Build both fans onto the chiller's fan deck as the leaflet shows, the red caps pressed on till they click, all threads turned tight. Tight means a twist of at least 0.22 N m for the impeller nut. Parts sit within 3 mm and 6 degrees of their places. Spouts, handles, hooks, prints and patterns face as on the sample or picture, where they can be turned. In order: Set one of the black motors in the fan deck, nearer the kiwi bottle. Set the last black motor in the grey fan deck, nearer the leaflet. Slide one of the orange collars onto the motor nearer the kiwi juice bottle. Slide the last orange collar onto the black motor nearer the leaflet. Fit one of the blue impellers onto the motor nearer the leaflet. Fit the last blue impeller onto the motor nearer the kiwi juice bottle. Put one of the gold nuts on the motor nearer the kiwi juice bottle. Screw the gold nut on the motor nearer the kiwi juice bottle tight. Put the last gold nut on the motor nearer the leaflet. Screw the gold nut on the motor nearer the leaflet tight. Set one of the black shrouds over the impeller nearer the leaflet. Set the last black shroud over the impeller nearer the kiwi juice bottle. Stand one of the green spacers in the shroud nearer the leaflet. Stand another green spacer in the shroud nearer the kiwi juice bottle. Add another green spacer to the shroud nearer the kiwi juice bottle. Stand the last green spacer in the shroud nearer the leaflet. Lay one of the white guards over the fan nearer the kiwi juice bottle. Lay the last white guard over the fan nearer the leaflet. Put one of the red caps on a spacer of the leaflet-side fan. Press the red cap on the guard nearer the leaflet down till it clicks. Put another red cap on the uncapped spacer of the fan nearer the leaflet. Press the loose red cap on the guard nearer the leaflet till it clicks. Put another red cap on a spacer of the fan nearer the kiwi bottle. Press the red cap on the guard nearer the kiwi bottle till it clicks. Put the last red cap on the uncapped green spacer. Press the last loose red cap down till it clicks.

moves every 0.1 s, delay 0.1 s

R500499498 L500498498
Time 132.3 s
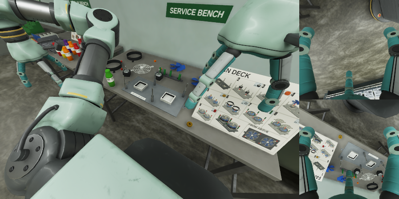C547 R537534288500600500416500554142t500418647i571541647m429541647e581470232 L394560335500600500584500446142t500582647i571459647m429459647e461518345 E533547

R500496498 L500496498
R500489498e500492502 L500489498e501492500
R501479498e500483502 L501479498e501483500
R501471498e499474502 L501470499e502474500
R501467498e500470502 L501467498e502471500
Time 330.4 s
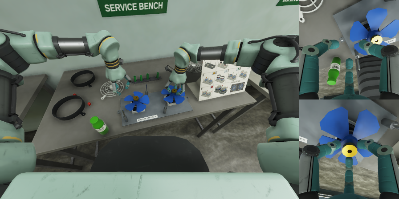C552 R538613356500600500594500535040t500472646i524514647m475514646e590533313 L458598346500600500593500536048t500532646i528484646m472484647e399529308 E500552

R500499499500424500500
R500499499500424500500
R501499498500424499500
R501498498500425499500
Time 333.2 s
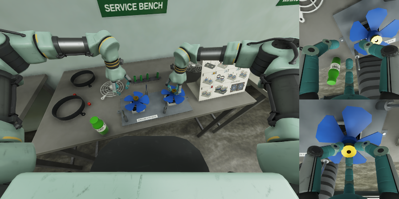C552 R538613357500600500593500463026t500479646i518511646m481511646e591535313 L458598346500600500593500536048t500532646i528484646m472484647e398529308 E500552

R500498499500579500500
R500499499501579500500
R500499499501578500500
R500498499501578500500
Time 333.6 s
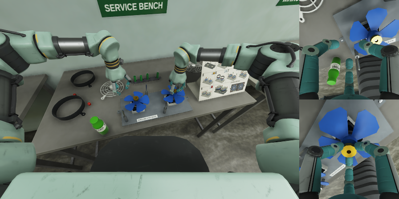C552 R538613357501600500535500406026t500479646i518511646m481511646e591538313 L458598346500600500593500536048t500532646i528484646m472484647e399529308 E500552

R500499499501578501500
R500498499500578501500
R500499498500578501500
R501499498500578500500e499509501
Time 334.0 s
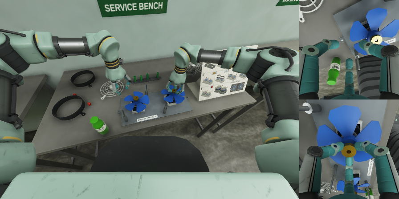C552 R538613357500600500446500416026t500479646i518510646m481511646e593542313 L458598346500600500593500536048t500532646i528484646m472484647e399529308 E500552

R500498498500578500500
R500498498500579500500
R500498498500579500500
R500498498500579500500
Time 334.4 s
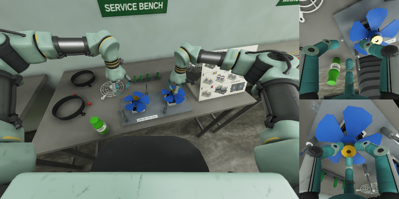C552 R538613356500600500402500483026t500479646i518510646m481511646e593545313 L458598346500600500593500536048t500532646i528484646m472484647e399529308 E500552

R500498498501578500500
R500498498501573500500t500509496i488493495m510492495
Rt500503499i496498499m504497499
R501498498500519500500t500499500i501500500m499500500
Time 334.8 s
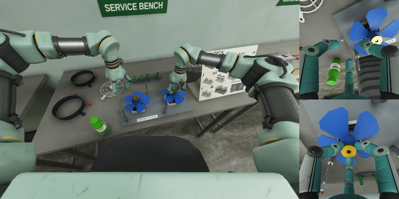C552 R538613356501600501414500550027t500479646i518511646m481511646e594548313 L458598346500600500593500536048t500532646i528484646m472484647e399529308 E500552

R501498498500483500500t500498500i502501500m498501500
R501499498500455500500t500497500i503501500m497501500
R500499499500437500500t500496500i503501500m497501500
R500499499500429500500t500497500
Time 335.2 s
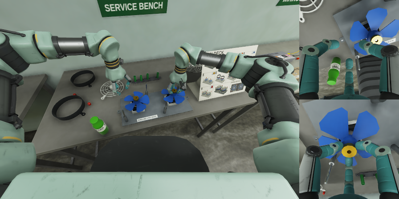C552 R538613356500600500407500537033t500476646i521512646m478512646e594548313 L458598346500600500593500536048t500532646i528484646m472484647e399529308 E500552

R500499499500426500500t500497500i502502500m499501500
R500498499500425499500i502501500m499501500
R500498498500424499500t500498500i502501500
R500498498500424499500
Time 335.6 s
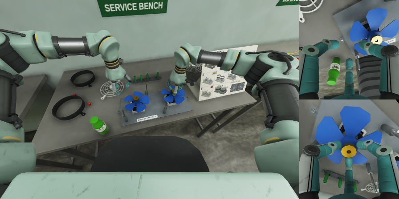C552 R538613356500600500412501452039t500473646i523513646m476513646e593543313 L458598346500600500593500536048t500532646i528484646m472484647e399529308 E500552

R500498498500424500500
R500499498499425500500
R500498499500425500500
R500499499500425500500
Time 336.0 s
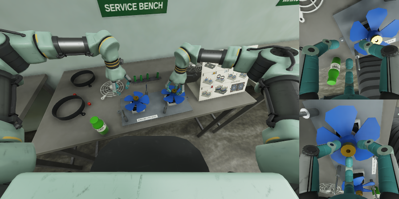C552 R538613356500600500473500404040t500472646i524514646m476514646e593540313 L458598346500600500593500536048t500532646i528484646m472484647e399529308 E500552

R500498499500425500500
R500498499500424500500
R500499499500424499500
R500498499500424500500
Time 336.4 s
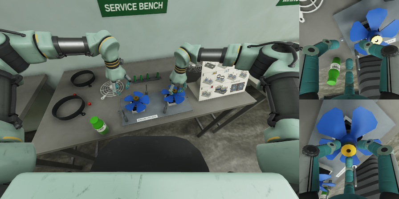C552 R538613356500600500542500409040t500472646i524514646m476514646e592537313 L458598346500600500593500536048t500532646i528484646m472484647e399529308 E500552

R500499498500425500500
R500498498500425500500
R500498498500425500500
R500498499500425500500
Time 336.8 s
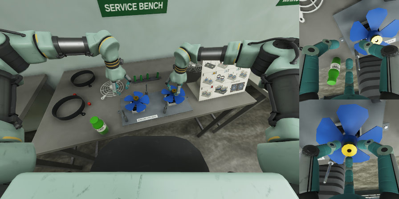C552 R538613356500600500594500466040t500472646i524514646m476514646e591535313 L458598346500600500593500536048t500532646i528484646m472484647e399529308 E500552

R500499499500424500500
R500499499500424500500
R500499498500424500500
R500498498500425500500
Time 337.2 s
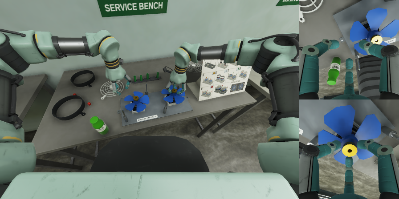C552 R538613356500600500585500553040t500472646i524514646m476514646e590532313 L458598346500600500593500536048t500532646i528484646m472484647e399529308 E500552

R500498498500425500500
R500499499500425500500
R500499499500424500500
R501499499500427499500t500503500i497498500m503498500
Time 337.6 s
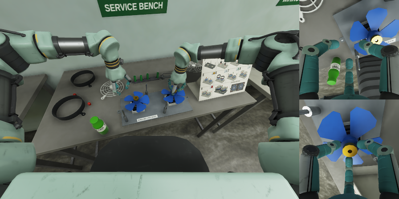C552 R538613356500600500531500595040t500472646i524514646m476514646e590530313 L458598346500600500593500536048t500532646i528484646m472484647e399529308 E500552

R501499499500441499500t500504500i496498500m504498500
R500498499500458500500i496498500
R500498498500476500500t500504500i496498500m504498500
Rt500504500i496498500
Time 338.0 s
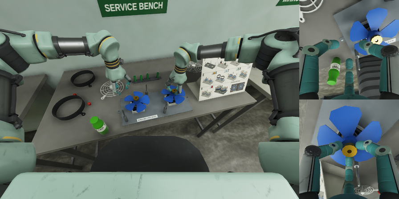C552 R538612356500600500468500595032t500476646i520512647m479512647e589529313 L458598346500600500593500536048t500532646i528484646m472484647e399529308 E500552

R500499498t500501500i499499499m501499499
Rt500503498i494496497m507496497
Rt500506496i489494494m512494494
Rt500508496i488493494m513493494
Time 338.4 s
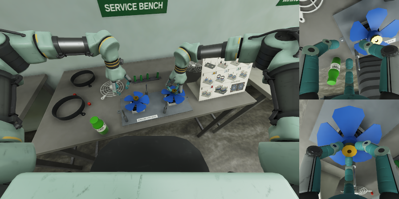C552 R538613356500600500465500594029t500478646i519511646m480511646e589529313 L458598346500600500593500536048t500532646i528484646m472484647e399529308 E500552

R500498498500504500500
R500498498500523500500i488494494m513493494
R500498498500546500500
R500498498501564500500
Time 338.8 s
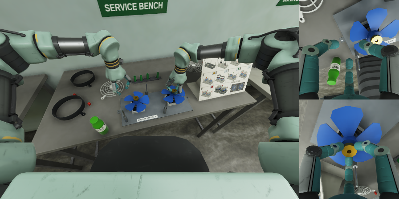C552 R538613356501600500482500598027t500479645i518510645m481511646e589529313 L458598345500600500593500536048t500532646i528484646m472484647e399528308 E500552

R500498498501573500500
R500498498501576501500
R500498498500578501500t500508497i486494494m514492493
R500498498500578501500t500509497i484493493m515491492
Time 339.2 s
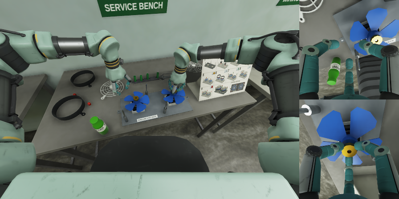C552 R538613356500600500548499588027t500479645i519510645m481511646e589530313 L458598345500600500593500536048t500532646i528484646m472484647e399528308 E500552

R500498499500579500500t500510496i483493492m516490491
R500498499500579500500
R500498498500579500500m516490492
R500498498501578500500
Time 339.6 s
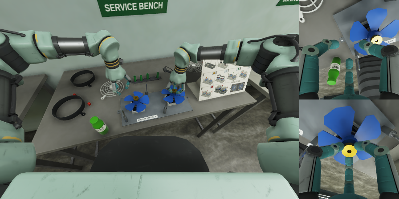C552 R538613356500600500597500524026t500480645i519510646m481511646e590533313 L458598345500600500593500536048t500532646i528484646m472484647e399528308 E500552

R500498498501578500500
R500499498501578500500
R500499498500578500500
R500498498500578500500
